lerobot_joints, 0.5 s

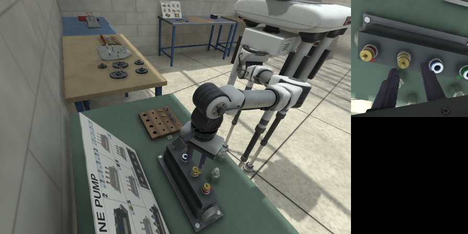R joints -59 101 85 70 82 99 150, 807 244 170, 0 1 -100, 31 -95 -1, 33. Torso joints 584. Base. Camera 1063 439 596, -49 -60 -64, -81 58 8
{"j1.pos": -59.0, "j2.pos": 100.8, "j3.pos": 84.7, "j4.pos": 70.2, "j5.pos": 81.9, "j6.pos": 98.5, "j7.pos": 149.6, "grip.pos": 30, "t1.pos": 583.7, "forward.pos": 0.0, "left.pos": 0.0, "turn_left.pos": 0.0}

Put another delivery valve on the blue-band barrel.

{"j1.pos": -60.0, "j2.pos": 101.9, "j3.pos": 82.4, "j4.pos": 88.6, "j5.pos": 78.4, "j6.pos": 97.9, "j7.pos": 131.7, "grip.pos": 30, "t1.pos": 583.7, "forward.pos": 0.0, "left.pos": 0.0, "turn_left.pos": 0.0}
